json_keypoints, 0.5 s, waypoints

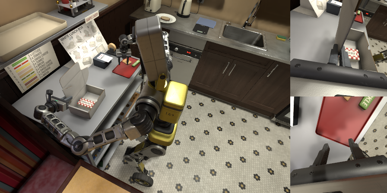R 390 -371 112, 4 -2 -100, -86 -50 -3, 54. L 555 106 129, -3 -91 -41, -100 3 1, 6. Base. Camera -33 612 938, 14 -64 -75, -95 -30 9
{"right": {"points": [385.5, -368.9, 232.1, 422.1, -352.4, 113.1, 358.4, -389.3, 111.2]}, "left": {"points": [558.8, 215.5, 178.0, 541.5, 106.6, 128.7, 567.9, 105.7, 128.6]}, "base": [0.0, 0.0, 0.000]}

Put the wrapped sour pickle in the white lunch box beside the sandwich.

{"right": {"points": [335.9, -510.9, 212.3, 372.9, -517.9, 92.5, 300.4, -505.1, 92.0]}, "left": {"points": [558.8, 215.5, 178.2, 544.5, 106.5, 129.0, 564.9, 105.8, 128.9]}, "base": [-0.1, 0.0, 0.000]}
